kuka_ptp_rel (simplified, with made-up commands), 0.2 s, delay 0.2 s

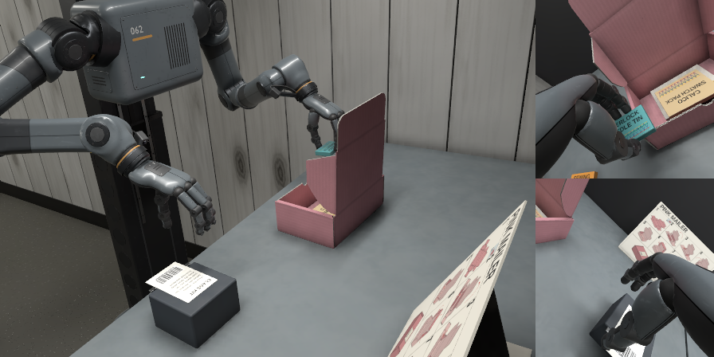R joints -16 68 -8 133 38 -45 29, 483 -290 158, 15 5 -99, 94 30 15, 78, tips 17 -1 124, 28 94 125, 6 94 125, -17 94 121. L joints -11 24 -19 133 0 -73 34, 475 213 132, 12 -7 -99, -99 -8 -11, 40, tips 17 -20 123, 26 -76 125, 6 -77 124, -15 -76 121. Torso joints 693. Base. Camera 1158 -808 627, -60 68 -43, 77 63 -8

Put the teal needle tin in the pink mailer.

R: PTP_REL {A1 -0.08, A2 0.00, A3 0.06, A4 0.05, A5 -0.02, A6 0.01, A7 0.01}
R: GRIP(78.7)
L: PTP_REL {A1 3.22, A2 -2.39, A3 -3.76, A4 -2.33, A5 -3.05, A6 -1.26, A7 1.63}
L: GRIP(25.7)
